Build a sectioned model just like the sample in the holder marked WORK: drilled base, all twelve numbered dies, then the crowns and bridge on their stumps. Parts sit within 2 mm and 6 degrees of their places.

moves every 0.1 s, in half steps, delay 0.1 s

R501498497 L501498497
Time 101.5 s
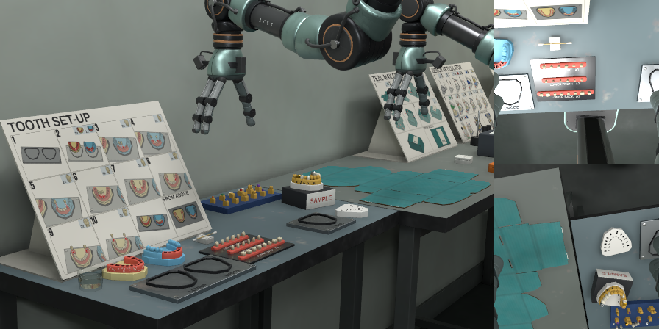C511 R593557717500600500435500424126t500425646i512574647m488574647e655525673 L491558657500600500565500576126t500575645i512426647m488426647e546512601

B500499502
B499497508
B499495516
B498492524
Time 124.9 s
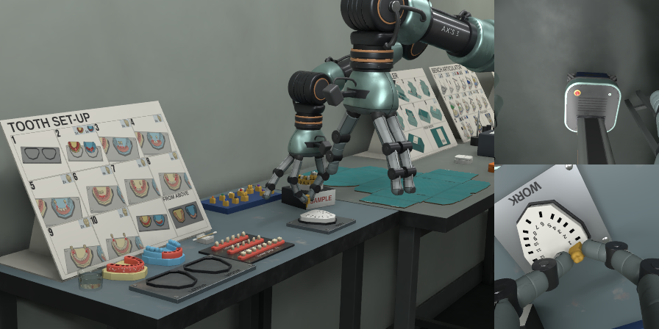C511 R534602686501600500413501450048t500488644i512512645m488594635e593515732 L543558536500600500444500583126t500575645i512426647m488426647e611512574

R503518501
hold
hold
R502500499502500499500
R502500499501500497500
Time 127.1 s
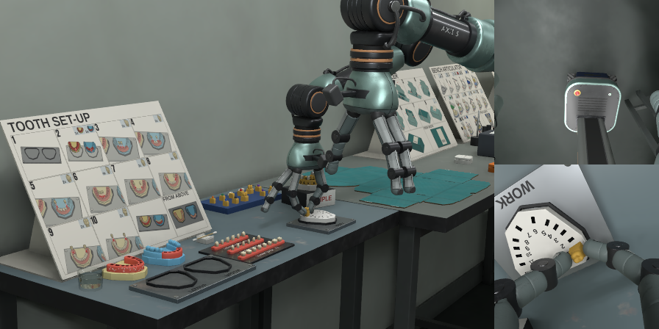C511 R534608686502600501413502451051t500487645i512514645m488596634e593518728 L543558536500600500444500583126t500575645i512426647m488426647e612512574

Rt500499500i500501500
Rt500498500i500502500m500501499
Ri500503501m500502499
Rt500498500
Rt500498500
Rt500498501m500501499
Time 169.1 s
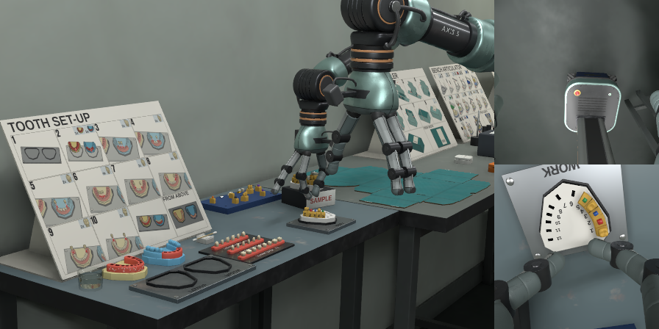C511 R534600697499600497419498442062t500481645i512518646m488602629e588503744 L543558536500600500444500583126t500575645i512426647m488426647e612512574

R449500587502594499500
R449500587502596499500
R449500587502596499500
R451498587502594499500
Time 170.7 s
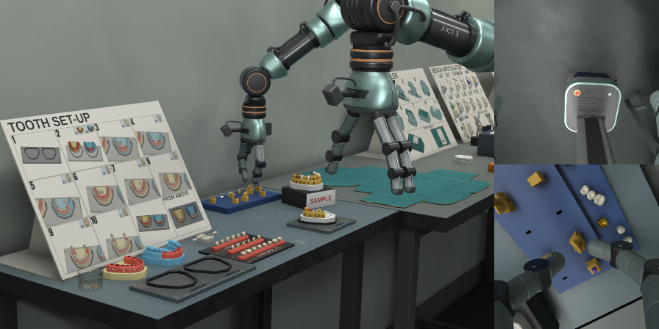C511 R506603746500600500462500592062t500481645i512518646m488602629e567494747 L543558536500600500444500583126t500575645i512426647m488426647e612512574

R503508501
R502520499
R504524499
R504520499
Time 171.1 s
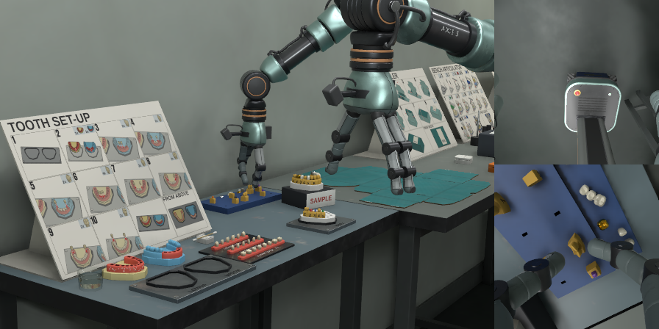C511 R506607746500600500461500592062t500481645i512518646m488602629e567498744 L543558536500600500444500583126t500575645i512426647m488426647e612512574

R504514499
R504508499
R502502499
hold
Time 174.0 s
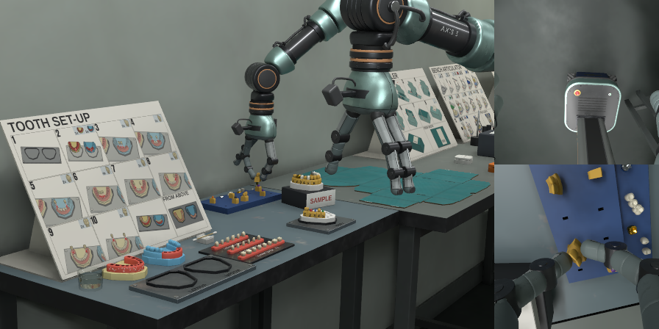C511 R512600735500600500424500565052t500488644i512512644m488602629e570488752 L543558536500600500444500583126t500575645i512426647m488426647e612512574

R551494425500404500500
R551496425499404498500
R551496425499404498500
R550496423499404498500
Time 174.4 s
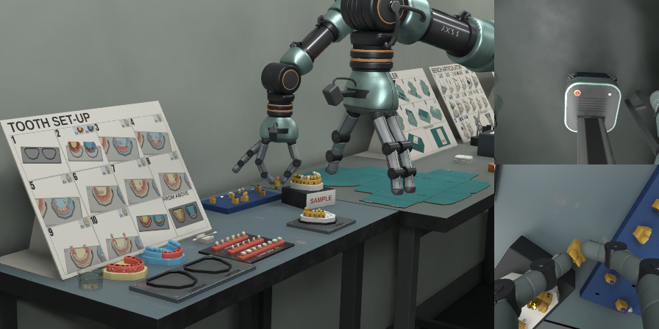C511 R523599719500600500400500500052t500488644i512512644m488602629e576491752 L543558536500600500444500583126t500575645i512426647m488426647e612512574

R551494425500404500500
R551494425500404500500
R553496425499402498500
R550496423499404498500
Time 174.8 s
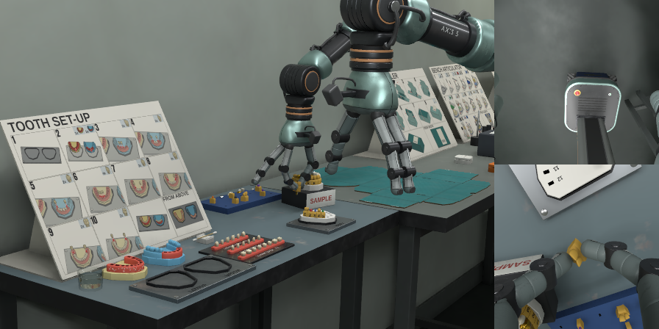C511 R533599703500600500425500434052t500488644i512512644m488602629e586501747 L543558536500600500444500583126t500575645i512426647m488426647e612512574

R547496427500406500500
R547500431500410500500
R540506442500424500500
R529508457500444500500
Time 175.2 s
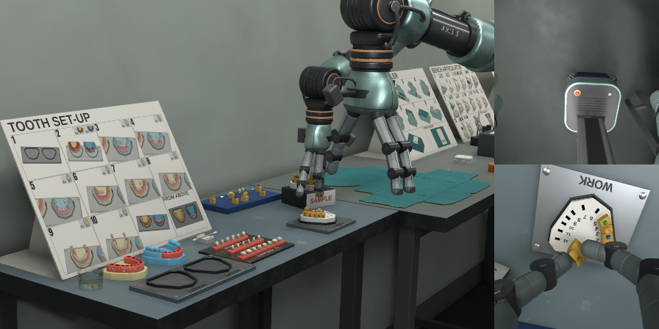C511 R543599688500600500482500402052t500488644i512512644m488602629e599511736 L543558536500600500444500583126t500575645i512426647m488426647e611512574

R519510476500468500500
R509512490500486500500
R504520499
R500528500
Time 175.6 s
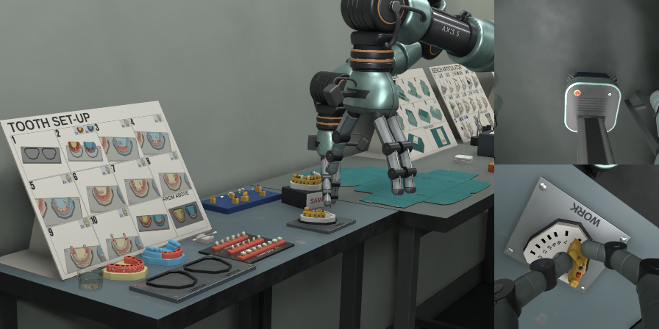C511 R546601684500600500503500400052t500488644i512512644m488602629e603515731 L543558536500600500444500583126t500575645i512426647m488426647e611512574

R502520499
hold
hold
hold
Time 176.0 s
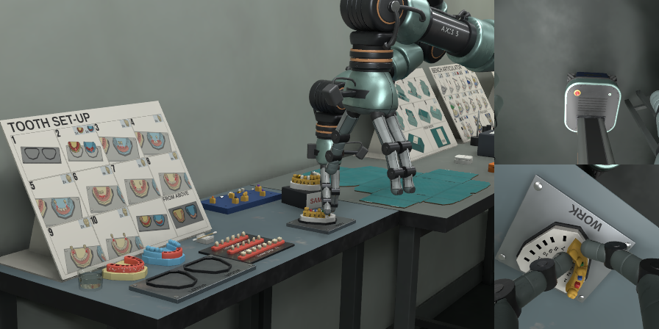C511 R546605684500600500503500400052t500488644i512512644m488602629e603516729 L543558536500600500444500583126t500575645i512426647m488426647e611512574

R499498498509494501500
R498498494515488501500
R500498494511490500500
R501500497
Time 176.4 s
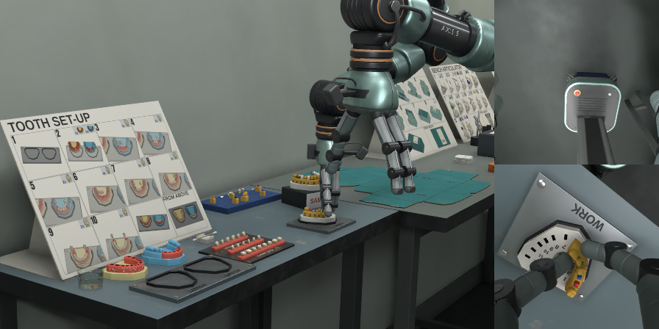C511 R545605683500600507508507401052t500488644i512512644m488602629e604519724 L543557536500600500444500583126t500575645i512426647m488426647e611512574

R500502500
R500504500501500502500
R503506501
R503506501
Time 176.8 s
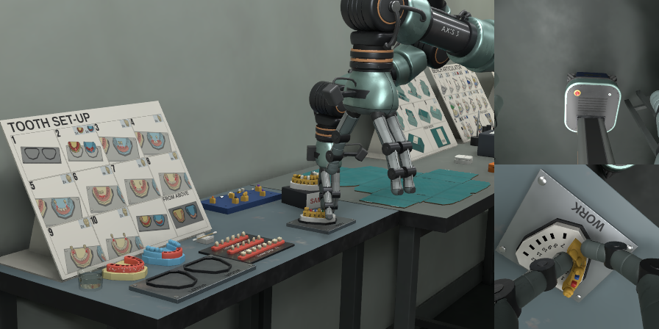C511 R545606683499600508509508401052t500488644i512512644m488602629e605519723 L543557536500600500444500583126t500575645i512426647m488426647e611512574

R502506499
R502506499
R504504499
hold
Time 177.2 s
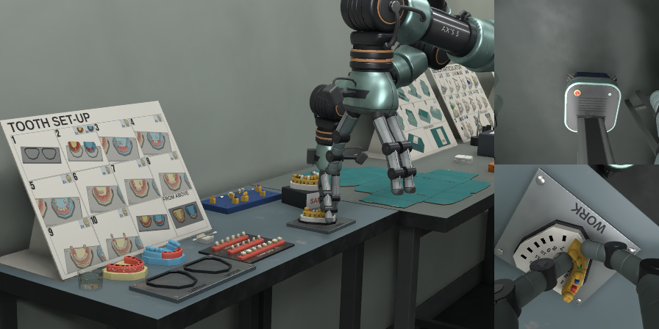C511 R545608683499600508509508401052t500488644i512512644m488602629e605520722 L543558536500600500444500583126t500575645i512426647m488426647e611512574

hold
hold
Rt500499500i500501500
hold
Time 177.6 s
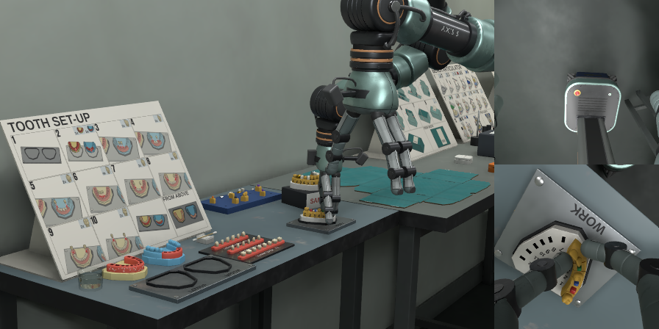C511 R545608683499600508509508401052t500488644i512512644m488602629e605520722 L543557536500600500444500583126t500575645i512426647m488426647e611512574

hold
Rt500499500i500501500
Rt500498500
Ri500501500
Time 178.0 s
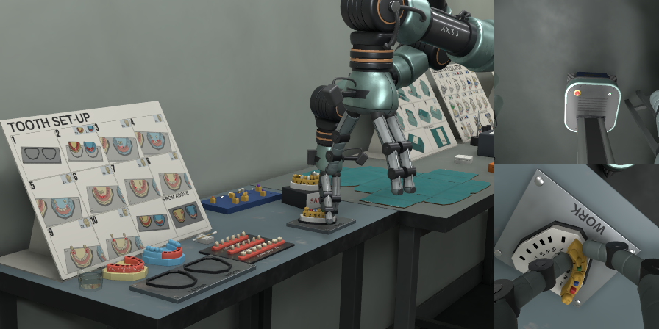C511 R545608683499600508509508401055t500486644i512513645m488602629e605520722 L543558536500600500444500583126t500575645i512426647m488426647e611512574

Rt500498500i500501500
Rt500498500i500503501
Rt500498500
hold
Ri500502501
Rt500499501
R500496500
R502482499
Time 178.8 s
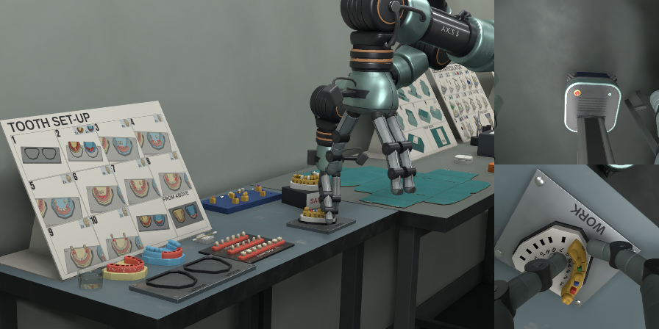C511 R545608683499600508509508401060t500482645i512517646m488602629e605520722 L543558536500600500444500583126t500575645i512426647m488426647e611512574

R503468501
R503468501t500499500
R501474502500504500500
R495482508500516500500
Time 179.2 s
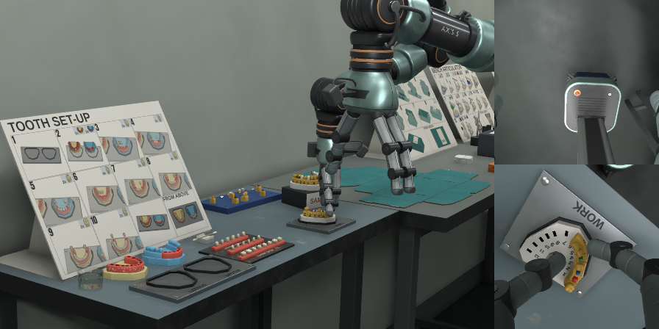C511 R545602683499600508508508401061t500481645i512517646m488602629e604518725 L543558536500600500444500583126t500575645i512426647m488426647e611512574

R485488518498532501500
R471492530498556501500
R460494541498576501500
R454496547496590501500
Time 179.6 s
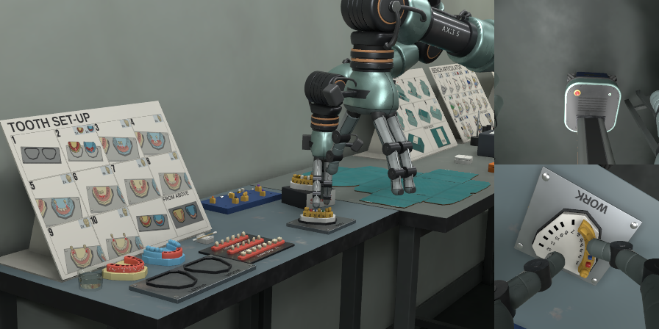C511 R540600688501600507477507403062t500481645i512517646m488602629e596514733 L543558536500600500444500583126t500575645i512426647m488426647e612512574

R452498550496594501500
R453500552498596501500
R452500550499596503500
R454498549499594503500
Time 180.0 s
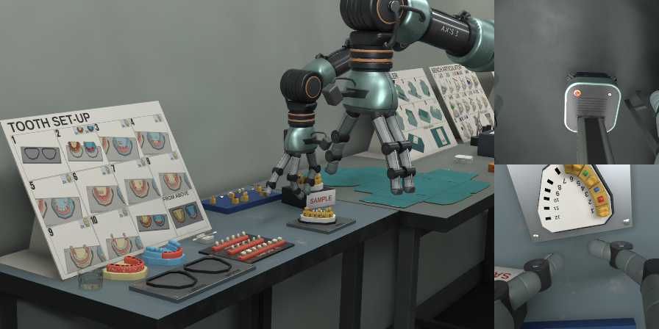C511 R530600698504600503421505439062t500481645i512517646m488602629e584507740 L543557536500600500444500583126t500575645i512426647m488426647e612512574

R454498549499596503500
R453500552500598504500
R454500549500596504500
R452500550500596504500
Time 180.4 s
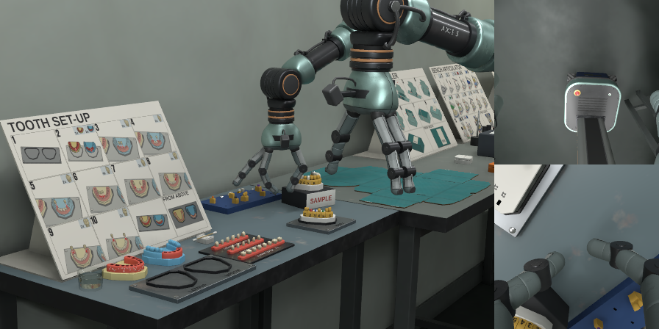C511 R519601709503600500400503506062t500481645i512517646m488602629e576501744 L543558536500600500444500583126t500575645i512426647m488426647e612512574

R452500550501596504500
R452500550501596504500
R454502549501594504500
R462504542503582501500
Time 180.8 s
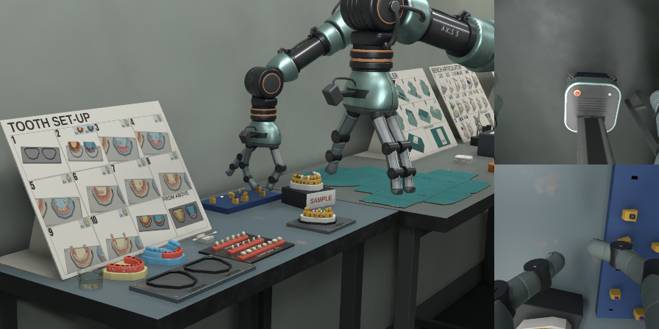C511 R509601720501600499427501569062t500481645i512517646m488602629e570499744 L543558536500600500444500583126t500575645i512426647m488426647e612512574

R470506533503566501500
R484506519501538502500
R495504508501518502500
R501500502
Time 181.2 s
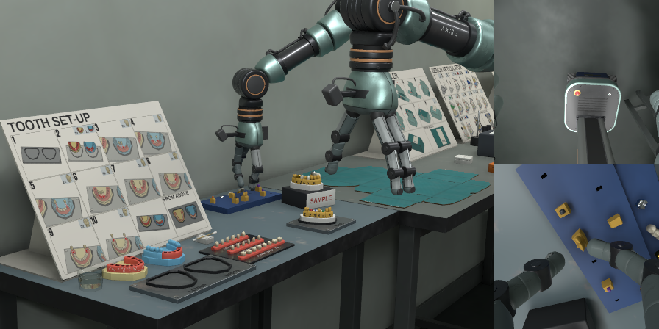C511 R503603726500600500461501592062t500481645i512517646m488602629e568501741 L543558536500600500444500583126t500575645i512426647m488426647e612512574

hold
hold
R503510501
R503522501
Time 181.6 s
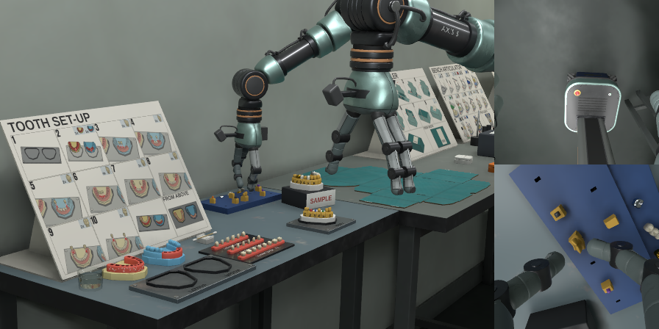C511 R502604726500600500461500592062t500481645i512517646m488602629e568502740 L543558536500600500444500583126t500575645i512426647m488426647e612512574

R502524499
R502518499
R504514499
R504508499
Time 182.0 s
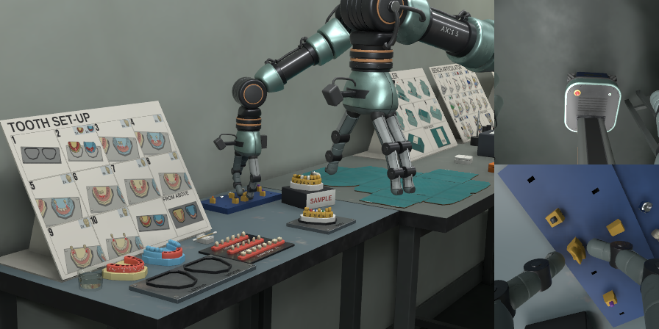C511 R502609726500600500461500592062t500481645i512517646m488602629e568505737 L543558536500600500444500583126t500575645i512426647m488426647e612512574

R504502499
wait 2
R502498499t500502500i500497499
hold
Rt500502500
Rt500502500i500497499
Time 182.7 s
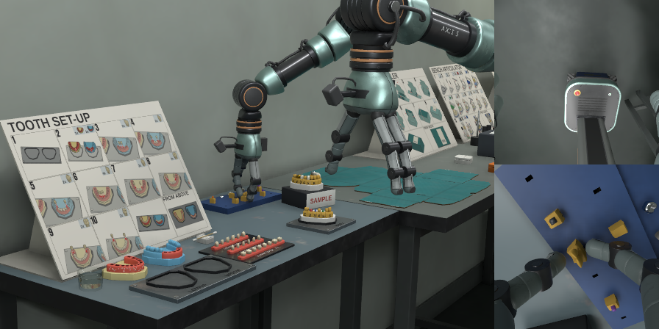C511 R502610726500600500461500592059t500483645i512515645m488602629e568506736 L543558536500600500444500583126t500575645i512426647m488426647e612512574

Rt500502500i500497499
Rt500503500
Rt500503499i500497499
Rt500503499
